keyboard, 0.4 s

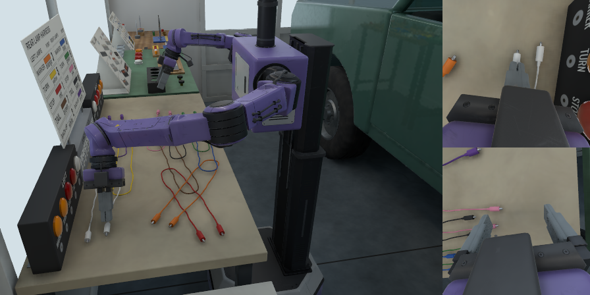R -270 506 1601, -42 91 -8, -18 0 98, 94. L -294 593 758, 6 86 -50, -99 0 -12, 1. Base. Camera 626, 0 46 89, 100 0 0

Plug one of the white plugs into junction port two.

L> a7 r29 w41 e14 x1
